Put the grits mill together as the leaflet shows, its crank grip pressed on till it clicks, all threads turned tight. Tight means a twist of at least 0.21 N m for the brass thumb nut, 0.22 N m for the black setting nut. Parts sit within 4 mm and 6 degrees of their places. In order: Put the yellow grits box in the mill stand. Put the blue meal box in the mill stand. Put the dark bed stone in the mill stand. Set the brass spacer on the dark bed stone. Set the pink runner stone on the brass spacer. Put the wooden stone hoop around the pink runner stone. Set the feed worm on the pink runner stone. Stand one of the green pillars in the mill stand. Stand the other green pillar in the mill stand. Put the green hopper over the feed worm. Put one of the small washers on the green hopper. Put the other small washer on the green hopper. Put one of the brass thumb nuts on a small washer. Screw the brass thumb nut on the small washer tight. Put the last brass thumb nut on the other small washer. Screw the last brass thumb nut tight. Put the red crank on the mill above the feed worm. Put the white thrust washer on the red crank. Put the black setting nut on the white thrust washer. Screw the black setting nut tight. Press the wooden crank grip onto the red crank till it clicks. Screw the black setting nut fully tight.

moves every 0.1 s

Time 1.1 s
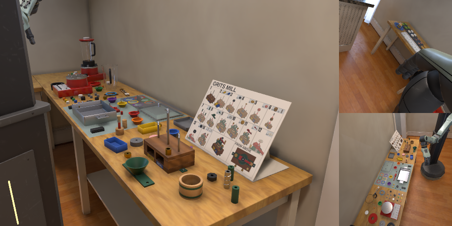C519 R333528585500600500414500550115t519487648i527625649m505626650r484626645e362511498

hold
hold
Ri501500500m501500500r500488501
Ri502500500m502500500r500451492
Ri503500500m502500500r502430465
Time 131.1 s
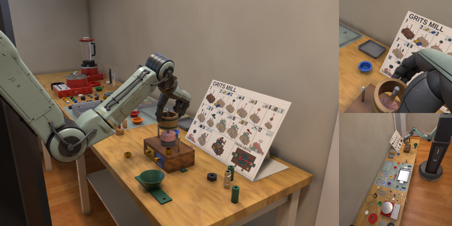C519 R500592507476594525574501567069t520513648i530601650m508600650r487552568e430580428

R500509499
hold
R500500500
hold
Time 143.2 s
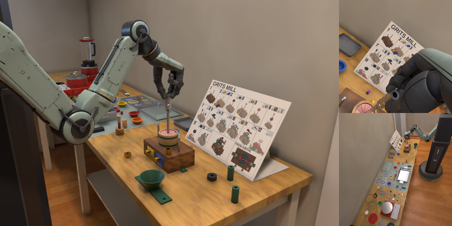C519 R500570507504600502584495553009t520538648i531567651m508565650r487552568e431575442

hold
Ri498490496
hold
hold
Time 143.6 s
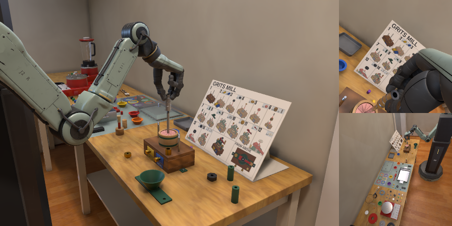C519 R499571507504600502584495553009t520538648i531567650m508565649r487552568e431575442

R500509500
R500519500
R500526500500499499500
R500528500
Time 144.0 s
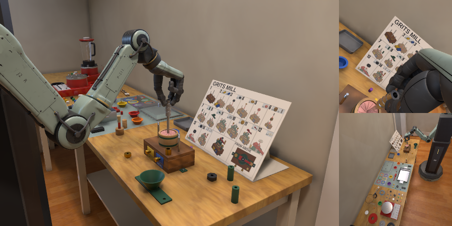C519 R500578507505600502584495554009t520538648i531567650m507565649r487552568e428578439

R499528500
R500527500
R500523500
R500519500
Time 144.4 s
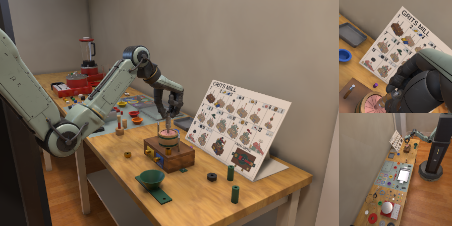C519 R500590507505600502584495554009t520538648i531567650m507565649r487552568e424581434

R500514500
R500509500
R500504500
hold
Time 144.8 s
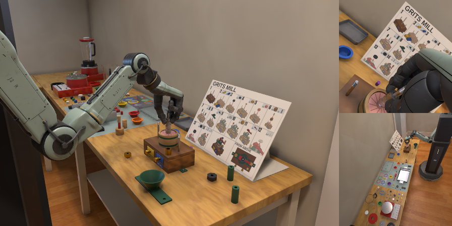C519 R499595508505600502584495554009t520538648i531567650m507565649r487552568e422582433

hold
R500500500t502509498i498493498m500499500
Rt501503499i499498499
Rt500499500i500501500m500501500
hold
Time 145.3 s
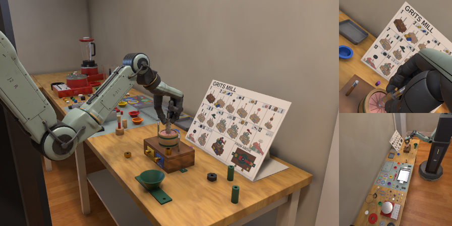C519 R500595508505600502584494554012t519536649i532568650m507566650r487552568e422582433

Rt500499500m500501500
Ri500501500m500502500
Rt500497500i500503500m500504500
Rt500493500i500509499m500510500r500499503
Rt500491500i499513499m500513500r500499506
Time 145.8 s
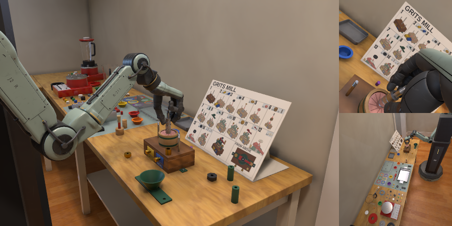C519 R500595508505600502584495554024t519531649i531574650m508574650r487551570e422582433

Rt500494500i499510500r500499506
Rt500499500r500499506
Rt500502500m501502500r500498505
Rt500503500r500498505
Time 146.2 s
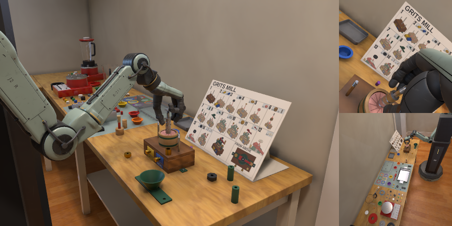C519 R500595508505600502584495554034t519529649i531582650m508581650r487549577e422582433

hold
R500498499
R503490497
R508483493t500499500i500501500m500502500
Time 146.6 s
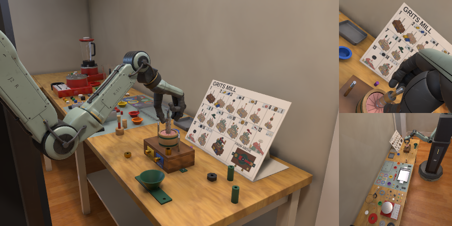C519 R500592507505600502584494554033t519530649i531582650m509582650r487548580e423582433

R521490483500500501500
R533502473
R540509467500500501500
R541510466500500501500
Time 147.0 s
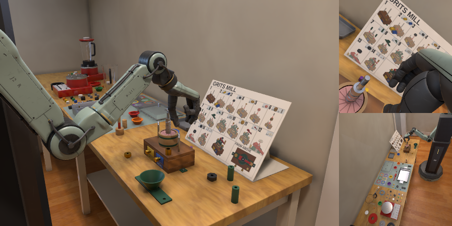C519 R515593495503600502584496554035t519529649i531583650m509583650r487548580e429580431

R541511467499500501500
R540513467
R539516467
R538518468500500500500
